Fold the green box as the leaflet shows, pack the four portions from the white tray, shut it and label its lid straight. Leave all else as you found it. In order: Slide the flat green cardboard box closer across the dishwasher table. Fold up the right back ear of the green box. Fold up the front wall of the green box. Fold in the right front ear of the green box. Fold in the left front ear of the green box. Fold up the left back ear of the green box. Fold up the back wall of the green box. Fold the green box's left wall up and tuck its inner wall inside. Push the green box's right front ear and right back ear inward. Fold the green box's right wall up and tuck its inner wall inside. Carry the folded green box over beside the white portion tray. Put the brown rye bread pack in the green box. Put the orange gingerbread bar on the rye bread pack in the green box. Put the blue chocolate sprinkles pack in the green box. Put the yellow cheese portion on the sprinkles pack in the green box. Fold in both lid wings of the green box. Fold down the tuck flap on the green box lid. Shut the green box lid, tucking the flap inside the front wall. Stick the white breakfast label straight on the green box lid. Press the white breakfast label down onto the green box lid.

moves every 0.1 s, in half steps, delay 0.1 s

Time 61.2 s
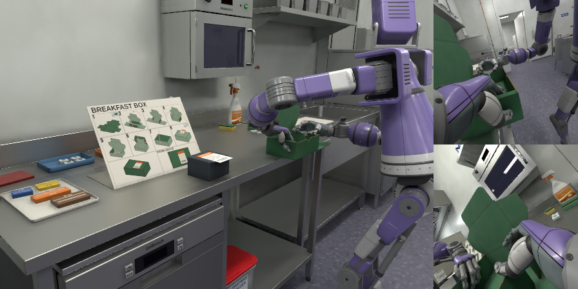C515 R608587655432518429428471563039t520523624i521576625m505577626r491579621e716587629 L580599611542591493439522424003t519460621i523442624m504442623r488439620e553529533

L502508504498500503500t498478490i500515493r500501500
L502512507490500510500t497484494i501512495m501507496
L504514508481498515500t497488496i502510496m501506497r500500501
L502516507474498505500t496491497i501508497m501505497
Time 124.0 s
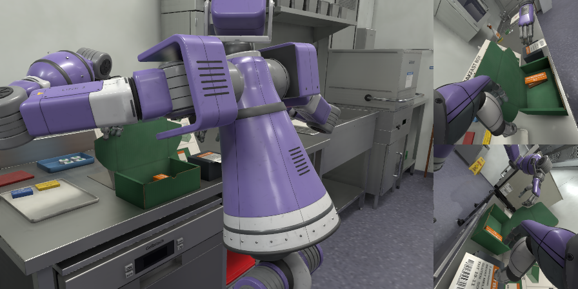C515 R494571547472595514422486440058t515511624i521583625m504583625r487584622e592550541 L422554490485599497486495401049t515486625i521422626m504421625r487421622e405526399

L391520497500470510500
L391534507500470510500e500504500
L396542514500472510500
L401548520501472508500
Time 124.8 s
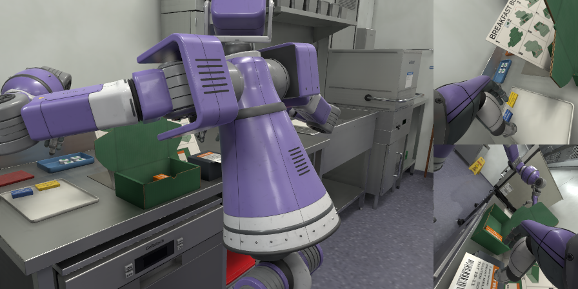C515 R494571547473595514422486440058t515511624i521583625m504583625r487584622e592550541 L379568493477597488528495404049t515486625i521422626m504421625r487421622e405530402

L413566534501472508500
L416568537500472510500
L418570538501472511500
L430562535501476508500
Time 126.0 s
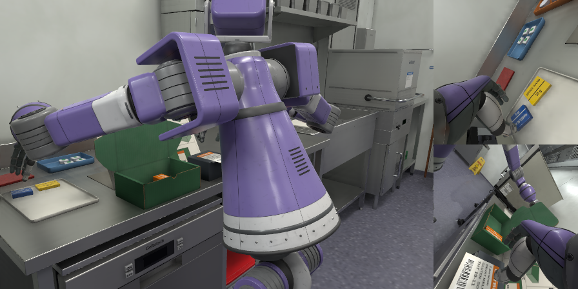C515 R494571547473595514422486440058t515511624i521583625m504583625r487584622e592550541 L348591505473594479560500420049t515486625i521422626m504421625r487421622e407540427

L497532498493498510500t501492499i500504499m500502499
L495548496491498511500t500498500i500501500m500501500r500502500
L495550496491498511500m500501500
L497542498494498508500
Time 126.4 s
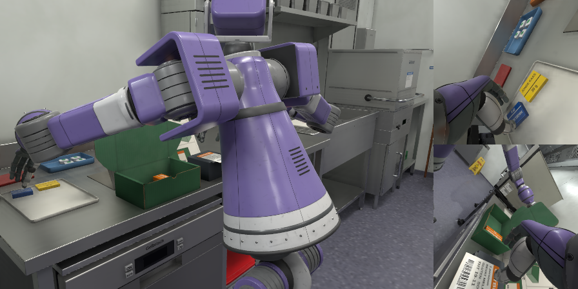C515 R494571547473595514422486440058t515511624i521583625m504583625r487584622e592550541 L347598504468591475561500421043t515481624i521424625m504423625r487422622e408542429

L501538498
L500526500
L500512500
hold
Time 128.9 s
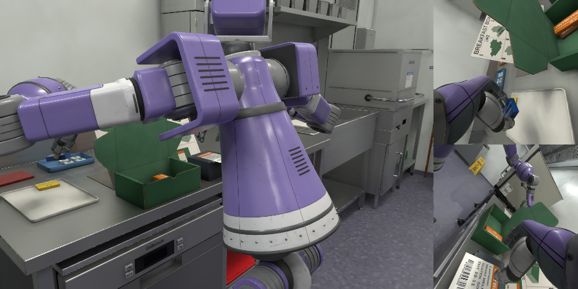C515 R494571547473595514422486440058t515511624i521583625m504583625r487584622e592550541 L388568489455589501498500400030t515475625i522429626m504431625r487436622e408528392

L589444485500540497500
L589448492501540498500
L590460501498538499500
L591472509498540499500
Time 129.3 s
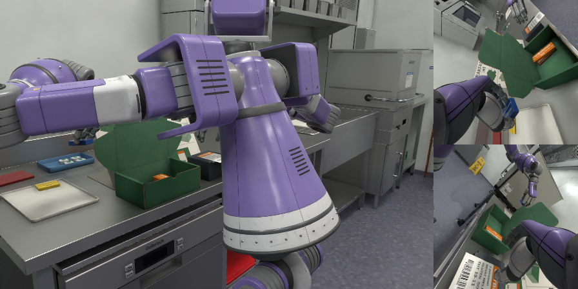C515 R494571547473595514422486440058t515511624i521583625m504583625r487584622e592550541 L406556487457590513471500404030t515475625i522429626m504431625r487436622e410523385

L590490521500540497500
L581510532501534498500
L577534541500530500500t502490498i499509498m500501500e483520552
L571554549500526500500t502492498i499508498m501500500e484530561
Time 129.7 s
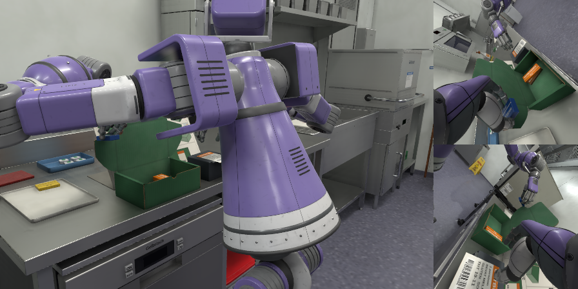C515 R494571547473595514422486440058t515511624i521583625m504583625r487584622e592550541 L426557493463590524446500416030t515475625i522429626m504431625r487436622e407525393

L566570553500522500500e487542566
L558580552501518498500
L552582547501514498500t501490498
L544576541500508500500t501489498i499509498m500501500
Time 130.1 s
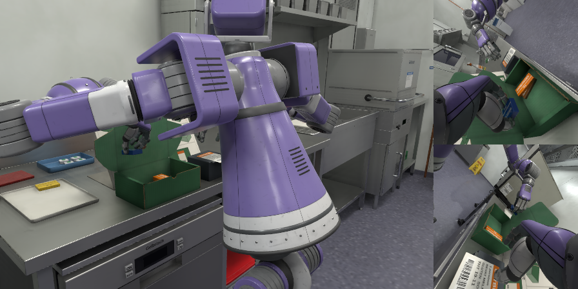C515 R494571547473595514421486440058t515511624i521583625m504583625r487584622e592550541 L438570502466590528436500423031t515475624i521429626m505431625r487436622e406532403

L533558530500506500500t502488497i499510498
L516528515
hold
Lt501493498i499508498m499500500
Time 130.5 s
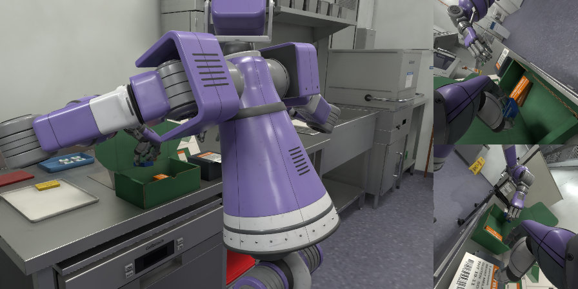C515 R494571548473595514422486440058t515511624i521583625m504583625r487584622e592550541 L443580507467590529433500426030t516475624i521429626m504431625r487436622e407540411

hold
hold
L500538500m501500500
L502576501
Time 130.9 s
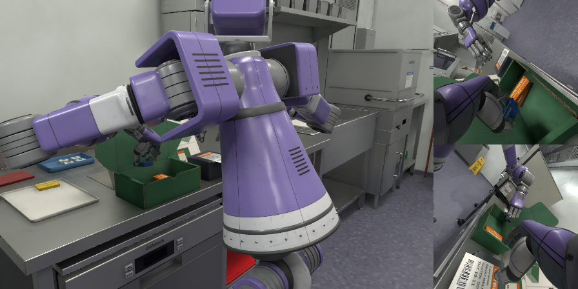C515 R494571547473595514422486440058t515511624i521583625m504583625r487584622e592550541 L443580507467590530433500426031t516476624i520429626m503431625r487436622e407540411

L503596500t501491498
L500590500t501490498i500508498
L500574500t501488498i500509498
L501556498t501491499i500507499m500501500
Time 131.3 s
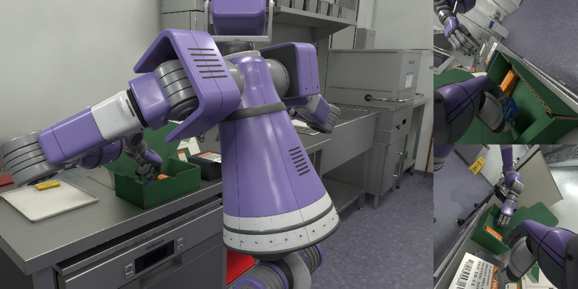C515 R494571547473595514422486440058t515511624i521583625m504583625r487584622e592550541 L443599507468590529433500426031t516476624i521429625m504431625r487436622e410548410

L500528500t500497500i500502500
Lt500501500i499500500m500499500r500499500
L498506499t500501500i500498500r500498500
Lt500502500i500498500m500497501r500497500
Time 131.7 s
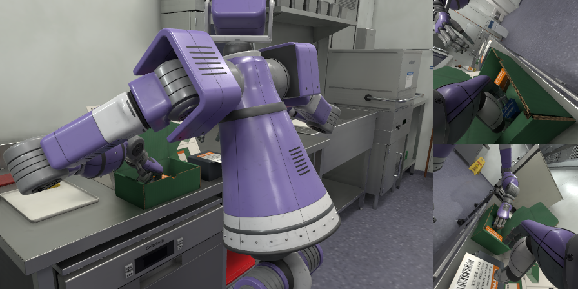C515 R495571547473595514422486440058t515511624i521583625m504583625r487584622e592550541 L444604507467590530433500426033t515477625i520428626m504431624r487435622e412552409

Li500497500m500497501r500497500
Lt500505499i500494500m500494500r500493500
Lt500505500i501493500m500494500r500489500
Lm500496500r500491500
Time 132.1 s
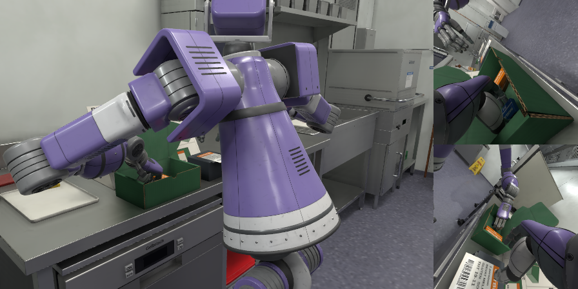C515 R494571547473595514422486440058t515511624i521583625m504583625r487584622e592550541 L443604507468590530433500426040t515480624i520426625m504426625r487430622e412552409

Li501494500
L500496500i501495500
L500470500
L499440502i501498500e484468505
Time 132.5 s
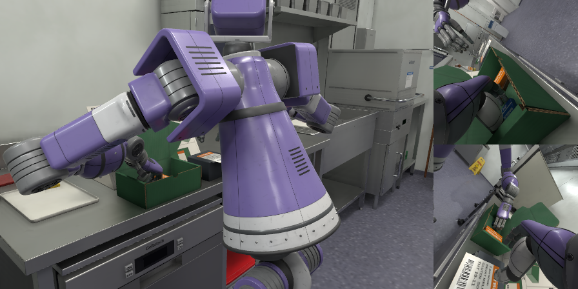C515 R494571547473595514422486440058t515511624i521583625m504583625r487584622e592550541 L444604507468590529433500426047t515484625i521420625m504423625r487423622e412552409

L496426499i500502500e481460505
L493430492t500503500i500501500m500497500r500497500e484460495
L478424476503500502500
L463414459504502505500i500499500m500497500r500497500
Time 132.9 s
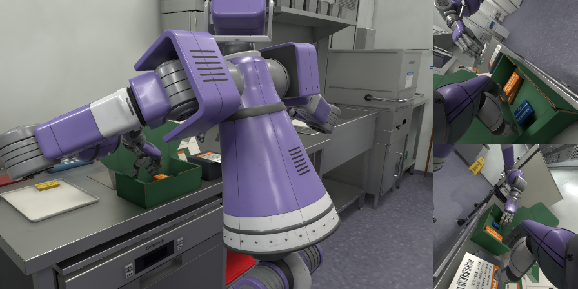C515 R494571548472595514422486440058t515511624i521583625m504583625r487584622e592550541 L441587505467589530433500426050t515485625i521421625m504421625r487421622e408542407

L452412451505502506500t500503500i500497500m500497500r500497500
L448410453505504506500
L443412456506504505500t500505500i500495500m500495500r500495500
L435414460506504505500t500502500i500498500m500498500r500498500
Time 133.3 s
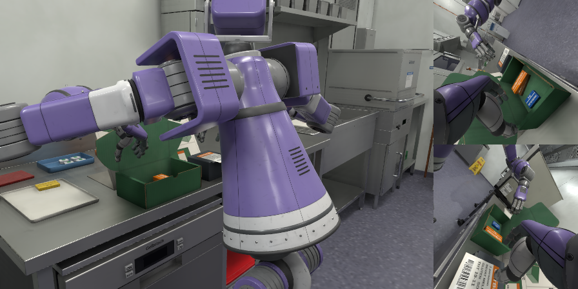C515 R494571547472595514422486440058t515511624i521583625m504583625r487584622e592550541 L432570497464587534431500427055t515488625i521418625m504418625r487418622e407532397

L424424467505502506500t500506500i500495500m500495500r500495500
L417432474505502506500t500502500i500498500m500498500r500498500
L414452487505502506500t500506500i500495500m500495500r500495500
L412474500505502506500t500502500i500498500m500498500r500498500
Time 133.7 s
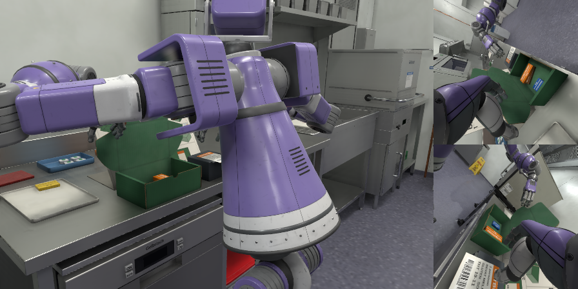C515 R494571547472595514422486440058t515511624i521583625m504583625r487584622e592550541 L416555491461584539430501429064t515492625i521414625m504414625r487413622e410523385

L407502517505504506500t500506500i500494500m500494500r500494500
L403524529505504506500t500503500i500497500m500497500r500497500
L402544539505502506500t500506500i500495500m500494500r500494500e484522541
L410556542505502506500e485524546
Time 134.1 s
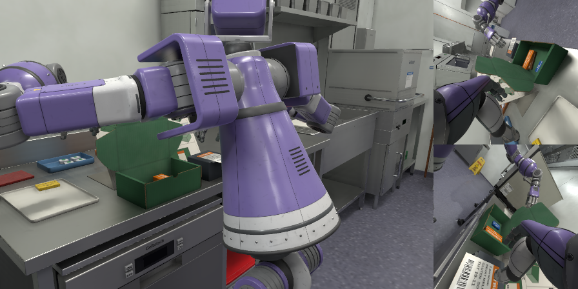C515 R494571547473595514422486440058t515511624i521583625m504583625r487584622e592550541 L395557496459580543428500431075t515498625i522408625m504408625r487408622e409525389

L415566546505502506500
L422568546
L424576547504500505500
L426576547504502505500
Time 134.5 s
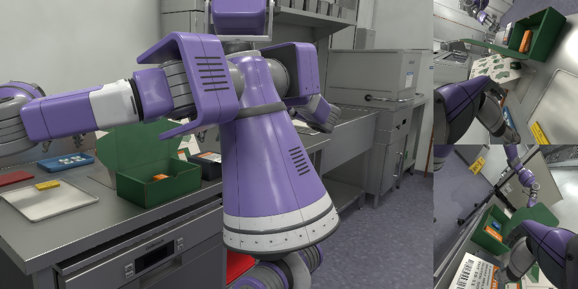C515 R494571547473595514422486440058t515511624i521583625m504583625r487584622e592550541 L380569505458578546427500431080t515501625i522406625m504405625r487405622e407530398

L429580547504502505500
L432580546504502505500
L437574543504500505500
L448564536502500504500
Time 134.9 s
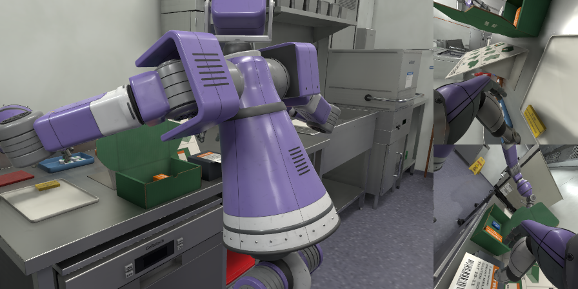C515 R494571547473595514422486440058t515511624i521583625m504583625r487584622e592550541 L365585514456576549426500433081t515501625i522406625m504405625r487405622e406539414

L471538521
L491514508
hold
L500500500502500501500
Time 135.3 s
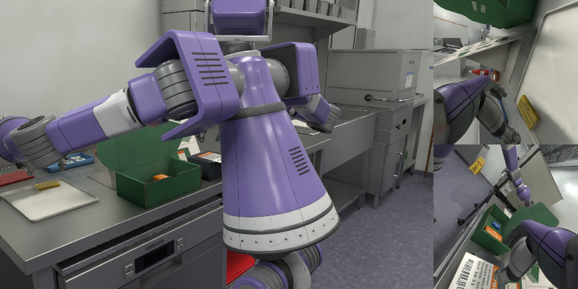C515 R494571548473595514422486440058t515511624i521583625m504583625r487584622e592550541 L360592518455575549426500433081t515501625i522406625m504405625r487405622e408544425

hold
hold
L498520503500498500500e500502507
L495540506500496500500
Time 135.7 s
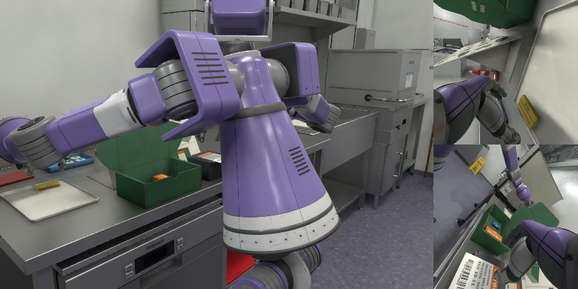C515 R494571547473595514422486440058t515511624i521583625m504583625r487584622e592550541 L360592518455574550426500433081t515501625i522406625m504405625r487405622e408544425

L494550505500496500500
L494544505500496500500
L496540502
L499532502
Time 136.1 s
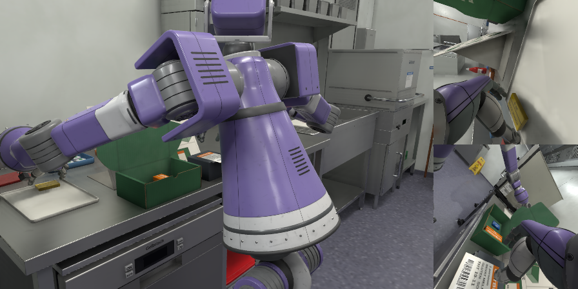C515 R494571547473595514422486440058t515511624i521583625m504583625r487584622e592550541 L359602519454574548428500431081t515501625i522406625m504405625r487405622e410547429

L500518500
hold
hold
Lt500499500i501504500m500503500r500502500
Lt500493500i501509500m500508500r500508500
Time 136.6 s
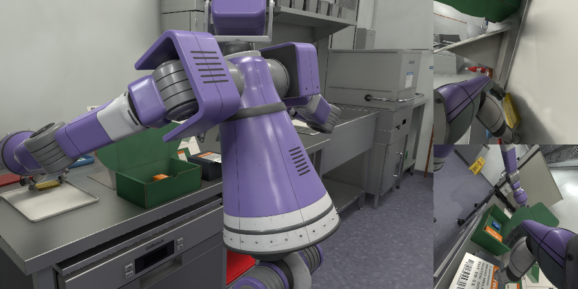C515 R495571547473595514422486440058t515511624i521583625m504583625r487584622e592550541 L358604519454574549428501430081t515501625i520406625m504405625r487405622e411549431

Lt500489500i501513500m500512500r500511500
Lt500490500i501507501m500510500r500511500
Lt500497500i501506501m500505500r500505500
Lt500501500i501503500m500499500r500504500
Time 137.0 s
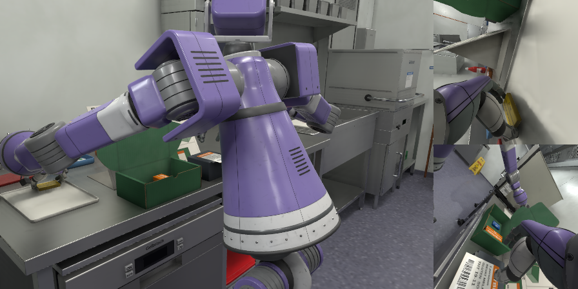C515 R495571547473595514422486440058t515511624i521583625m504583625r487584622e592550541 L359604519454574549428501430063t515493625i520412625m504417625r487417622e411549431

Lt500496500i501506500m500499500
Lt500490500i501508500m500501500
L498502499t500489500
L501488498t501490500i500510500m500503500r500502500
L506470495i500511500
